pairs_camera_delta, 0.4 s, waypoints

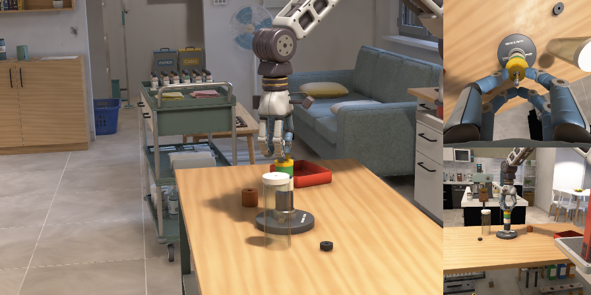R 127 13 1657, 3 97 23, -37 23 -90, 22, tips 18 -19 146, 18 19 146, -18 6 142, -18 -5 142. Camera 572, -3 -97 -23

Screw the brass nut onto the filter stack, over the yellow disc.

position x=+13 y=-3 z=+9 rotation rx=+2.0 ry=+54.9 rz=+12.9 grip=-15 thumb thumb_x=+0 thumb_y=+16 thumb_z=-6 index index_x=+0 index_y=-23 index_z=-9 middle middle_x=+0 middle_y=-8 middle_z=-4 ring ring_x=+0 ring_y=+8 ring_z=-4
